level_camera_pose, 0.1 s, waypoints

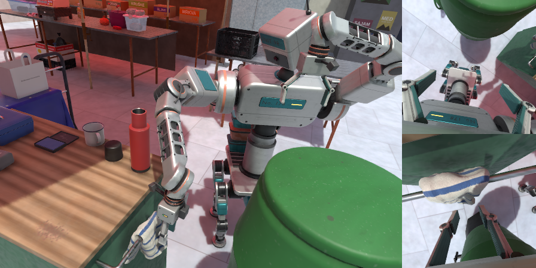R -50 760 615, -10 99 7, 39 -3 92, 50. L 405 351 889, 0 100 0, -100 0 -3, 144. Camera 1510, 4 50 87, 100 -9 0
R487690404490599507539497592050 L601588472500600500400500497144

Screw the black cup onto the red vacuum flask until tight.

R487690404491599507539498592050
